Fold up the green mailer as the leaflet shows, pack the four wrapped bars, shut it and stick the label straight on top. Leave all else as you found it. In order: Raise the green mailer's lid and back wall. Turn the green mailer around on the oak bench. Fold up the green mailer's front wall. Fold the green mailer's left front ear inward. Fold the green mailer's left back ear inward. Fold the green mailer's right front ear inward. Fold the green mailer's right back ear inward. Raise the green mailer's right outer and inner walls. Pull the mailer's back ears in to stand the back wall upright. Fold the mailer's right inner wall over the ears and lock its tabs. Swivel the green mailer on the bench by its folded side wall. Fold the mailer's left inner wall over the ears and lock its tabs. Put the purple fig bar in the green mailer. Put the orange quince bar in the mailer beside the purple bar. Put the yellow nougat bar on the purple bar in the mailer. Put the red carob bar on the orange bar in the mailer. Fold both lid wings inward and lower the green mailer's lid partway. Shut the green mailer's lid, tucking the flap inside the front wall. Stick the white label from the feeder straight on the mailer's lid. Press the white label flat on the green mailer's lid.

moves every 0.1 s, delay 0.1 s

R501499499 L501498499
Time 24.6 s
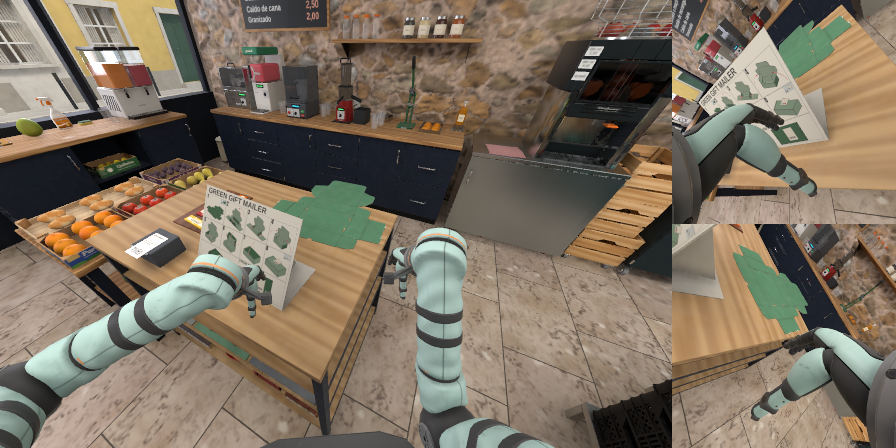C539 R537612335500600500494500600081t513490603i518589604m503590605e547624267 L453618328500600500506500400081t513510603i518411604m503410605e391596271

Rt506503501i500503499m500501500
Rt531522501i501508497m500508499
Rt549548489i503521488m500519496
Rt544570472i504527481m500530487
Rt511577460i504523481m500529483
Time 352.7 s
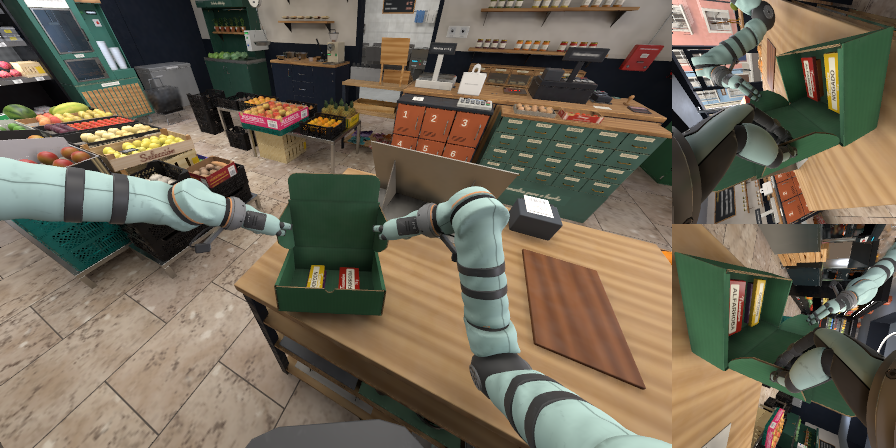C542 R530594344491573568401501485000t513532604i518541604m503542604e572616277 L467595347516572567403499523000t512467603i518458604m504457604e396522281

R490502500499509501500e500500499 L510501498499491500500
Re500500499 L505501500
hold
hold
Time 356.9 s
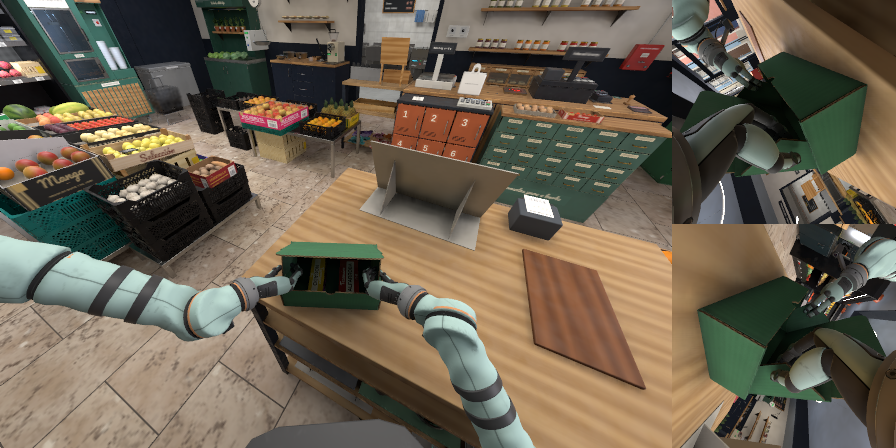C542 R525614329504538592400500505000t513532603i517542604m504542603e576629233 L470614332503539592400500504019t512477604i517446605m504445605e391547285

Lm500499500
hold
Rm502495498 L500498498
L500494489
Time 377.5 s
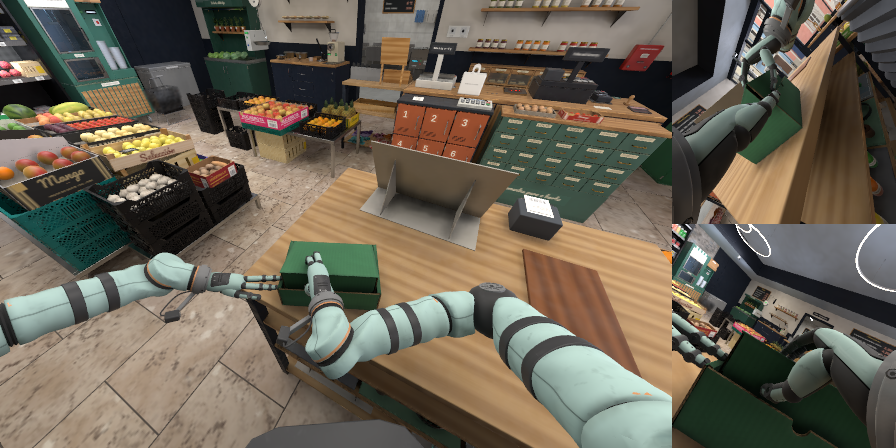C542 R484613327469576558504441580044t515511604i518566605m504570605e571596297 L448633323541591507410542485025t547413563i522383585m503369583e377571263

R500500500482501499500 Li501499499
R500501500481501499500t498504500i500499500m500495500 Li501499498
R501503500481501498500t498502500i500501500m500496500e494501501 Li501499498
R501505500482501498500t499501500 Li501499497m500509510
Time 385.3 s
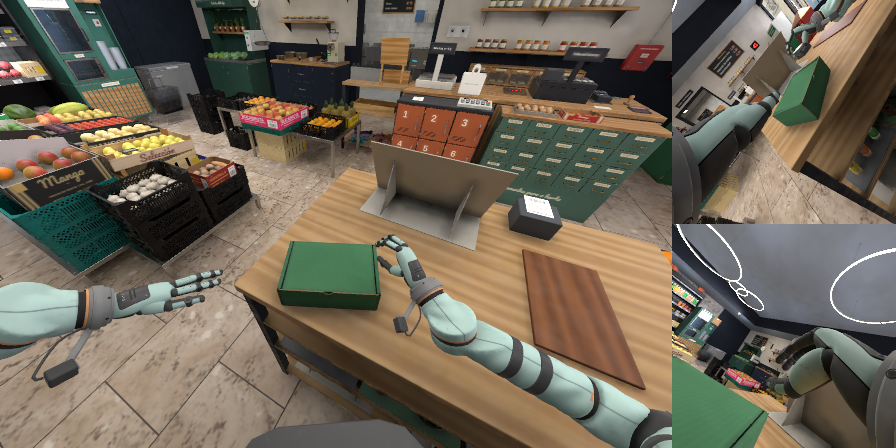C542 R527602336449547572497415553021t512522604i518557605m503556605e613606252 L427608302521596519428528437024t547413563i522381584m504371586e368533228

B498512490
B498520483
Li501497496 B497528476
B496536469
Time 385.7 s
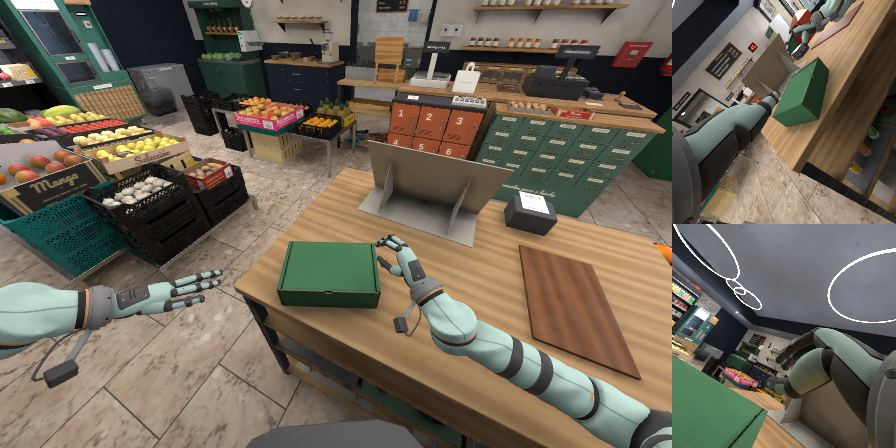C542 R526602336448546572497415553021t512522604i518557605m503556605e611606252 L426607302520596519428528437023t547413563i522383586m504371586e366533228

B495543462
Li500497496 B495549457
B495555453
R499499499 B494560448
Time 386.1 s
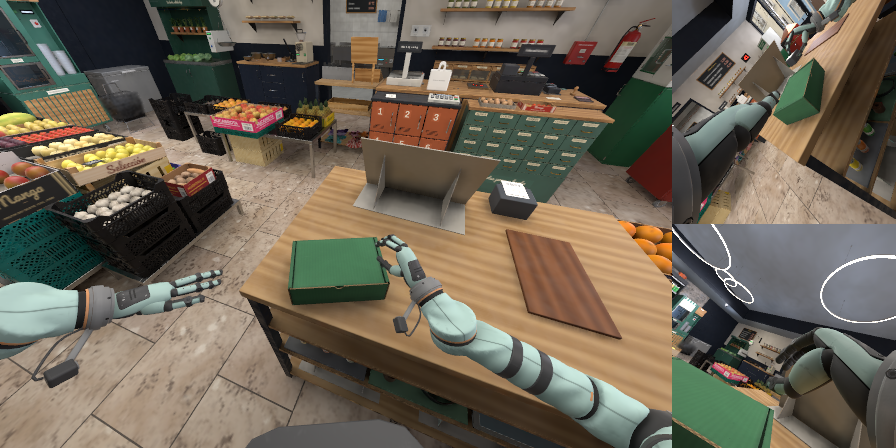C542 R527602336448547572497415553021t512522604i518557605m503556605e612606253 L427607302521596519428528437024t547413563i522382585m504371586e368533228

B494563445
B494566443
B494568441
B494569440
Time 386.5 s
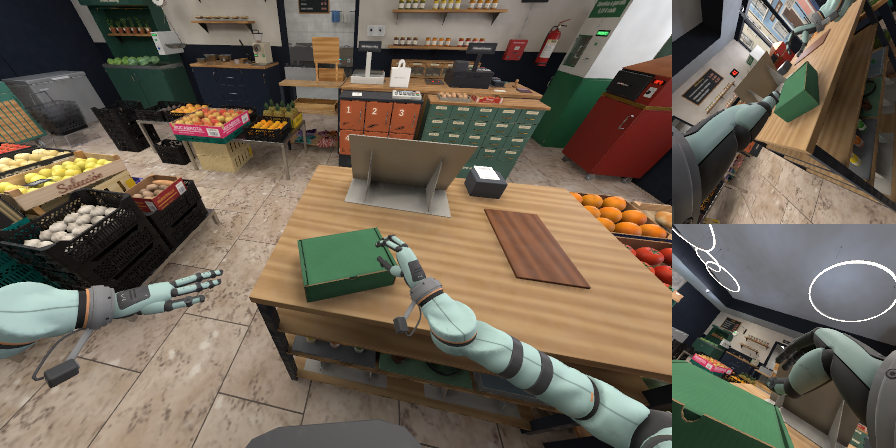C542 R527602336448547572497415553021t512522604i518557605m503556605e612606253 L427607302521596519428528437024t547413563i522382585m504371586e368533229

B494569440
B494568442
B494565444
B495561447
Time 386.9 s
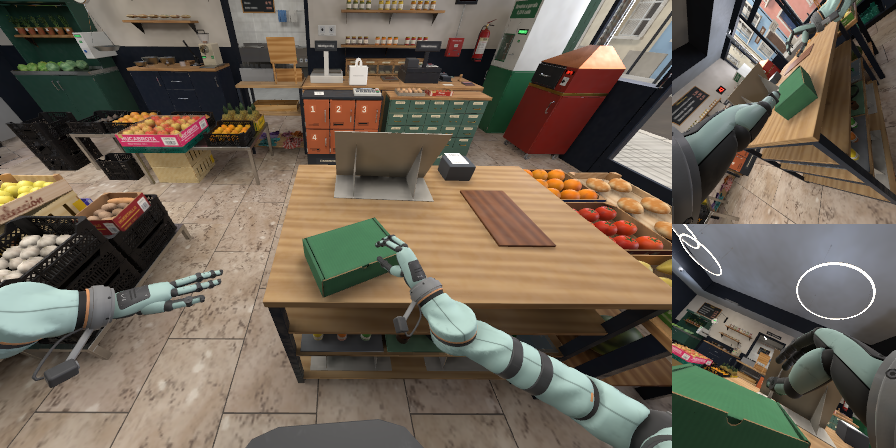C542 R527602336449547572497415553021t512522604i518557605m503556605e610606250 L427608302521596519428528437024t547413563i522382584m504371586e365533231

B495557450
B495552455
B495546460
B496540466
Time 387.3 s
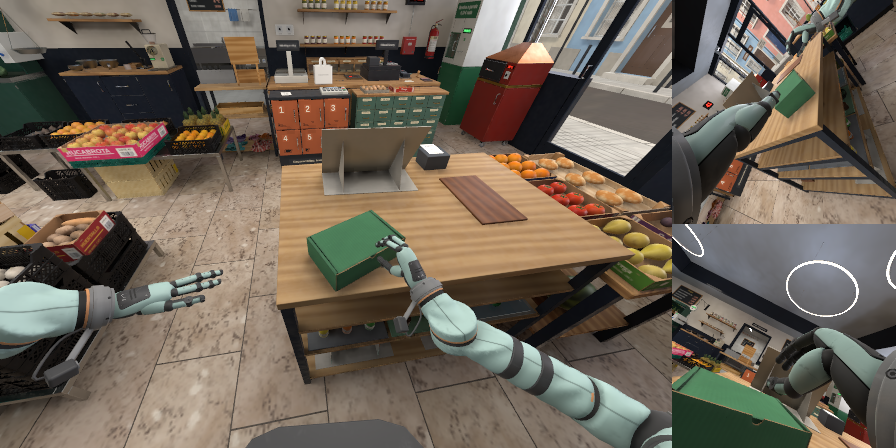C542 R527602336449547572497415553021t512522604i518557605m503556605e614606253 L427608302521596519428528437024t547413563i522382584m504371586e369533229

B496532472
B497524479
B498516486
B499507494
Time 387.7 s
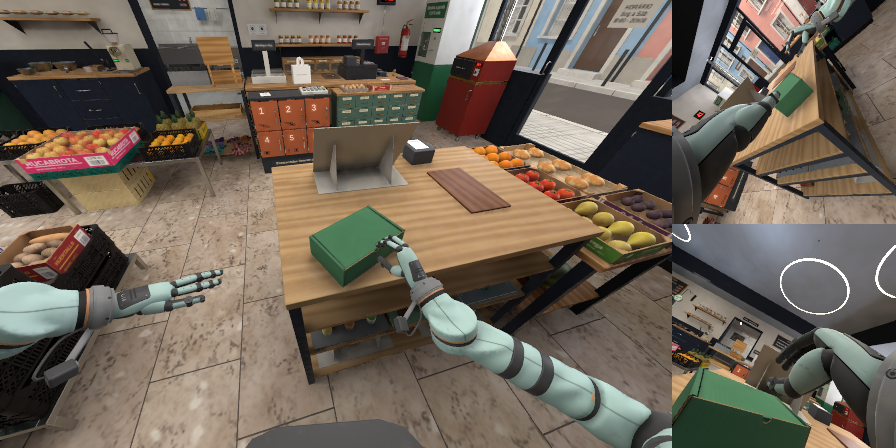C542 R528602336449547572497415553021t512522604i518557605m503556605e614606252 L427608302521596519428529437024t547413563i522382584m504371586e369533229

B500504497
B500507493
B500514486
B500522479
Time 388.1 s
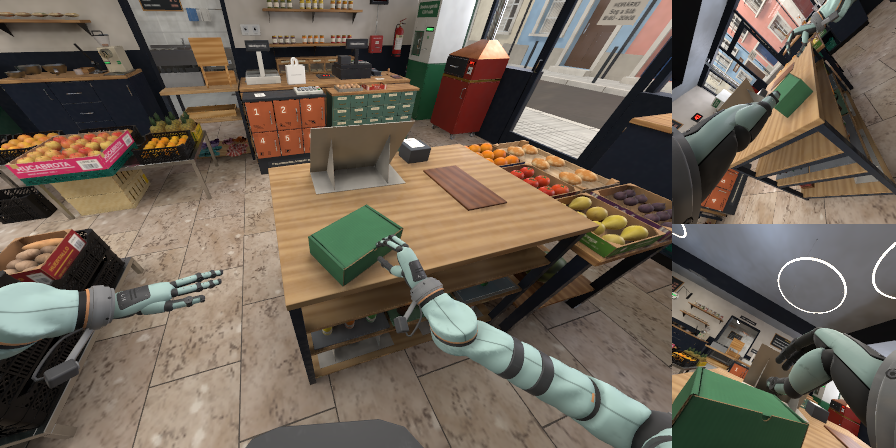C542 R527602336448547572497415553021t512522604i518557605m503556605e612606252 L426607302521596519428528437024t547413563i522381584m504371586e367533228

Li500500499 B500529472
B500535465
B500542460
Li500497496 B500547454
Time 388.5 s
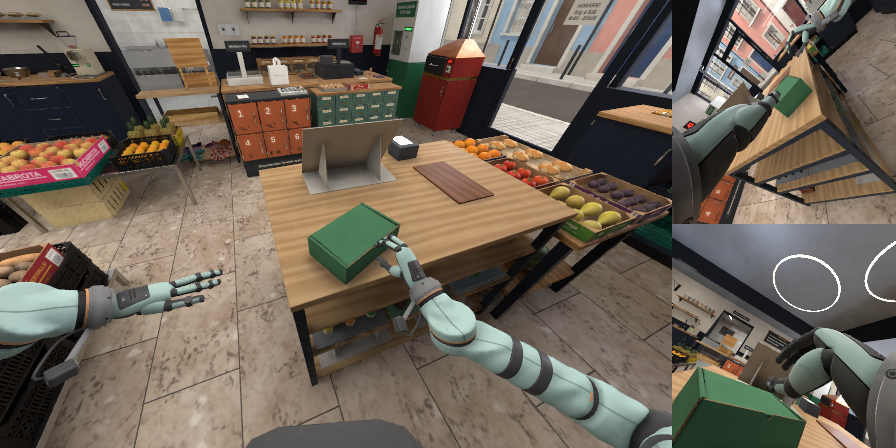C542 R527602336448547572497415553021t512522604i518557605m503556605e612606253 L426607302521596519428528437024t547413563i522383585m504371586e368533228

B501552449
B501557445
B501561441
B502565437
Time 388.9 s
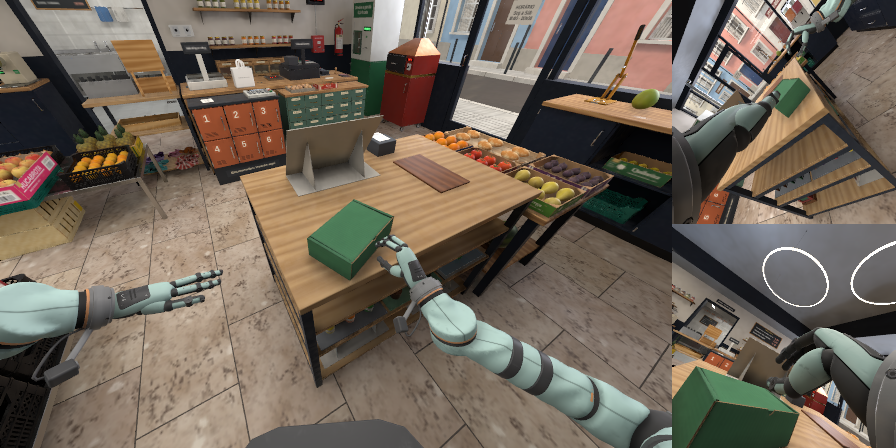C542 R527602336448547572497415553021t512522604i518557605m503556605e612606253 L426607302521596519428528437024t547413563i522382585m504371586e367533229

B502567435
B502569433
B502571431
B503571431
